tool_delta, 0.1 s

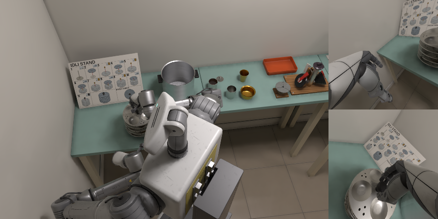R -215 1390 1009, 0 100 0, -58 0 81, 32, tips 15 26 134, 26 75 135, 7 74 135, -11 46 60. L -264 1418 711, 9 97 25, 94 0 -34, 61, tips 10 1 134, 16 -103 136, 7 -47 80, -11 -44 71. Base. Camera 1564, -4 81 59, 100 5 0

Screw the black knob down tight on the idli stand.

R500500500500500451509t499496500i500505500m500505500r500498507 L500500500t500500500i500500500m500500500r500500500 B500500500
